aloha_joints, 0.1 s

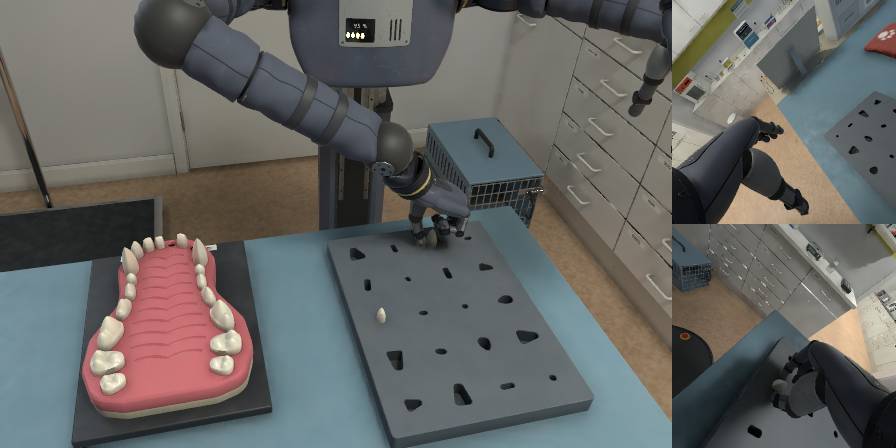R joints 98 14 -122 104 116 -26 -37, 383 75 41, 0 0 -100, -26 97 0, 11, tips 15 28 124, 15 65 125, 6 43 74, -10 40 66, -21 39 60. L joints 83 55 -50 108 68 -98 43, 545 274 325, 0 0 -100, -100 0 0, 96, tips 15 12 123, 21 -106 124, 4 -106 125, -13 -107 122, -28 -104 102. Torso joints 738. Base. Camera 1133 -159 682, -77 8 -63, 8 100 2
[1.449, 0.953, -0.879, 1.882, 1.182, -1.717, 0.751, 1.00, 0.015, 0.012, 0.123, 0.021, -0.106, 0.124, 0.004, -0.106, 0.125, -0.013, -0.107, 0.122, -0.028, -0.104, 0.102, 1.714, 0.239, -2.125, 1.809, 2.031, -0.453, -0.647, 0.11, 0.015, 0.028, 0.124, 0.015, 0.065, 0.125, 0.006, 0.043, 0.074, -0.010, 0.040, 0.066, -0.021, 0.039, 0.060, 0.738, 0.000, 0.000, 0.000]

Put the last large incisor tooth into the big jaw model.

[1.449, 0.952, -0.879, 1.881, 1.182, -1.717, 0.750, 1.00, 0.015, 0.012, 0.123, 0.021, -0.106, 0.124, 0.004, -0.106, 0.125, -0.013, -0.107, 0.122, -0.028, -0.104, 0.102, 1.717, 0.239, -2.133, 1.812, 2.026, -0.443, -0.634, 0.08, 0.015, 0.031, 0.124, 0.015, 0.061, 0.125, 0.006, 0.044, 0.074, -0.010, 0.040, 0.066, -0.021, 0.039, 0.060, 0.738, 0.000, 0.000, 0.000]
